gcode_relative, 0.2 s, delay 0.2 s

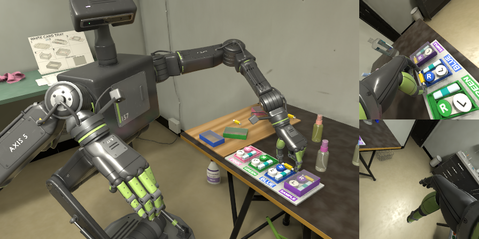R 381 -328 248, 0 0 -100, 100 0 0, 96, tips 15 -12 123, 21 106 124, 4 106 125, -13 107 122, -28 104 102. L 564 211 32, 0 0 -100, -90 43 0, 27, tips 15 -17 124, 15 -76 125, 6 -44 67, -10 -41 59, -21 -40 54. Base. Camera 709 -628 620, -51 74 -44, 84 53 -8

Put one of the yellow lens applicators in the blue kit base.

T2 G91 G1 X0.0 Y0.0 Z-0.3 A0.0 B0.0 C0.0 S33.8
T2 M100 (thumb) 0.0 1.7 0.1
T2 M100 (index) 0.0 -1.6 0.1
